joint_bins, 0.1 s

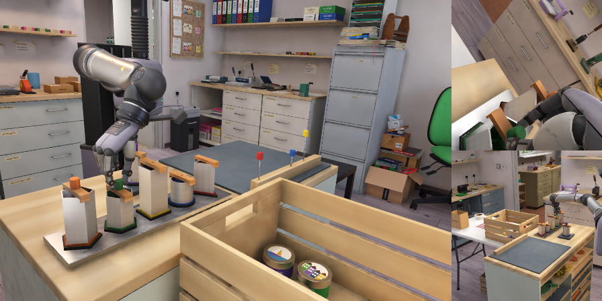R joints 136 69 25 55 -103 -77 86, 409 -659 103, 0 0 -100, -24 -97 0, 8, tips 13 25 105, 13 53 106, 5 38 53, -8 37 47. Torso joints 735. Base. Camera 759 -1126 340, -28 92 -28, 95 30 5

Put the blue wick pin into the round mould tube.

128 128 128 128 128 127 128 35 129 126 128 128 130 128 128 128 128 128 128 128 128 128 128 128
